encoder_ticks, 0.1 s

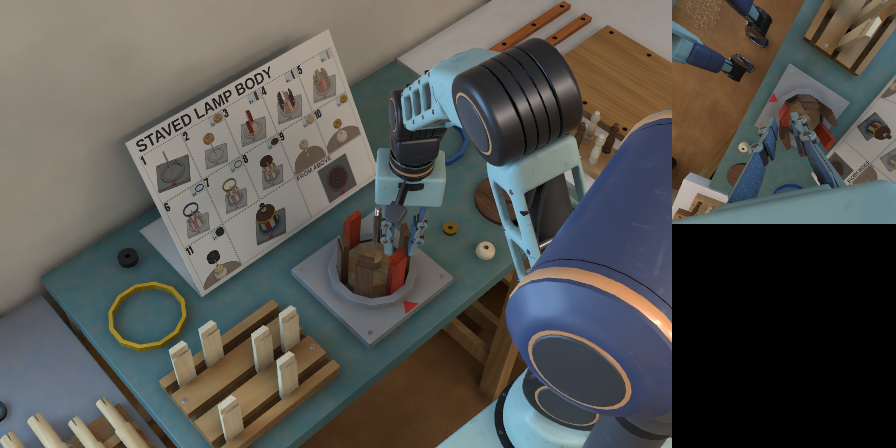R joints -25 20 -40 127 21 39 11, 396 -68 969, 1 0 -100, 65 76 1, 24. Torso joints 394. Base. Camera -162 518 2028, 48 -39 -78, -62 -78 1
1766,2273,1594,3490,2282,2496,2172,24,394,0,0,2048

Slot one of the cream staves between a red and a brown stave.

1668,2260,1572,3521,2283,2479,2356,24,394,0,0,2048
